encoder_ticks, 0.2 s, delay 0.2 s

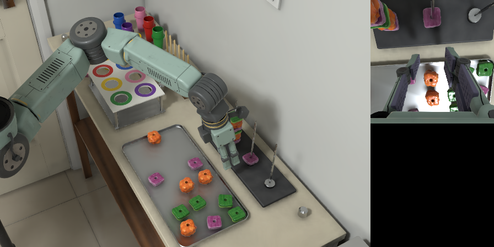R joints -44 105 87 103 87 84 -66, 775 -65 85, 24 3 -97, 12 -99 0, 44. Torso joints 604. Base. Camera 421 -857 1049, 21 68 -70, 95 -30 -1
1543,3245,3041,3217,3044,2999,1294,44,604,0,0,2048

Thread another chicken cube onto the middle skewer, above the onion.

1463,3230,3022,3371,3046,2970,1340,44,605,0,0,2048
